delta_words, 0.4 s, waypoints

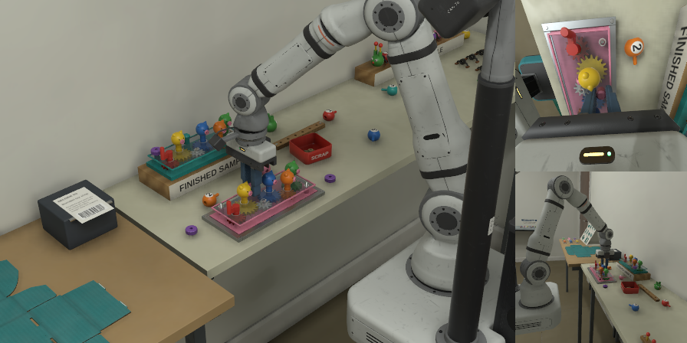R -36 901 1422, -1 100 0, -68 -1 73, 17. Camera 945, -1 52 86, 100 3 0

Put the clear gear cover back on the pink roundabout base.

R right 0 open 11
